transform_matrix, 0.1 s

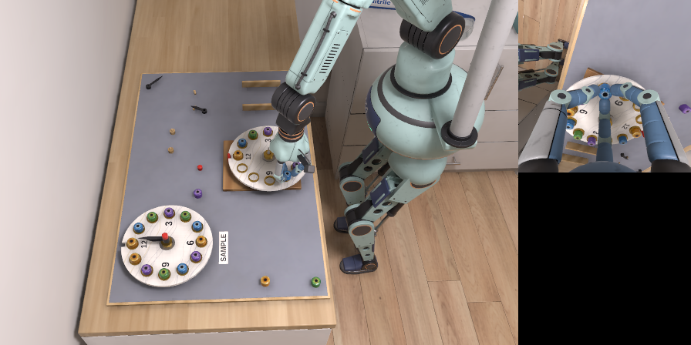R 362 266 84, 1 1 -100, 100 -7 1, 17, tips 0 -17 146, 16 9 146, -12 7 146. Base. Camera 469 1031 1126, -3 -59 -81, -100 4 0
matrix: 0.069 0.998 0.006 0.362 0.998 -0.069 0.007 0.266 0.008 0.005 -1.000 0.084; gripper: 0.017; thumb: 0.000 -0.017 0.146; index: 0.016 0.009 0.146; middle: -0.012 0.007 0.146
base: 0.000 0.000 0.000

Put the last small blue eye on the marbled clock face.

matrix: 0.070 0.998 0.004 0.362 0.998 -0.070 0.006 0.264 0.006 0.003 -1.000 0.083; gripper: 0.002; thumb: 0.000 -0.009 0.143; index: 0.005 0.003 0.141; middle: -0.002 0.001 0.140
